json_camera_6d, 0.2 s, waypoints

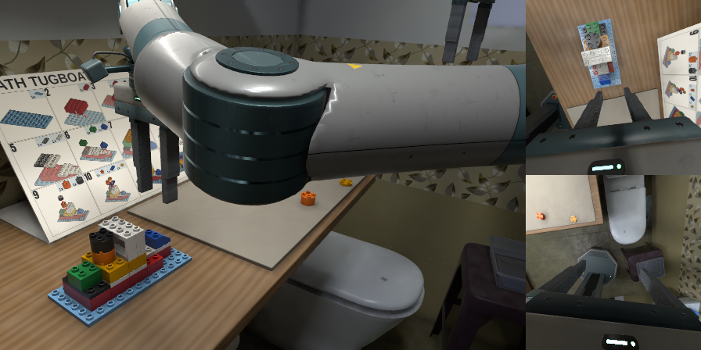R 466 -280 918, -5 93 38, 73 -22 65, 128. L -173 23 641, -5 93 37, -81 -26 53, 51. Camera 385, 5 -93 -38
{"right": {"position": [0.466, -0.280, 0.918], "rotation": [-0.683, -0.304, 0.664, 0.729, -0.225, 0.647], "gripper": 0.128}, "left": {"position": [-0.173, 0.023, 0.641], "rotation": [-0.591, 0.272, -0.760, -0.805, -0.263, 0.532], "gripper": 0.051}}

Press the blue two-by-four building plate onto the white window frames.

{"right": {"position": [0.466, -0.280, 0.917], "rotation": [-0.683, -0.306, 0.663, 0.729, -0.224, 0.648], "gripper": 0.128}, "left": {"position": [-0.147, 0.008, 0.698], "rotation": [-0.604, 0.269, -0.750, -0.795, -0.266, 0.545], "gripper": 0.051}}
